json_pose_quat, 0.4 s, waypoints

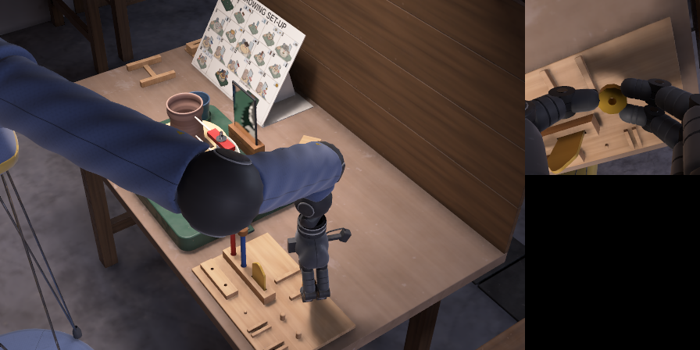R 619 -562 839, 2 0 -100, -39 -92 -1, 20, tips 0 -25 159, 15 18 161, -15 18 160. Base. Camera -59 -1430 2106, 41 64 -65, 84 -54 0
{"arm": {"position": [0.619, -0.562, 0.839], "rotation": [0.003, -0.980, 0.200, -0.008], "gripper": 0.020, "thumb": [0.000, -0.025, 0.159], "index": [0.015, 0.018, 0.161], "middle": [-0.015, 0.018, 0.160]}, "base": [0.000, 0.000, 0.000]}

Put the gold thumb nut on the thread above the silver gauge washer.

{"arm": {"position": [0.614, -0.461, 0.951], "rotation": [0.004, -0.998, 0.067, -0.003], "gripper": 0.005, "thumb": [0.000, -0.021, 0.157], "index": [0.015, 0.015, 0.160], "middle": [-0.015, 0.015, 0.159]}}
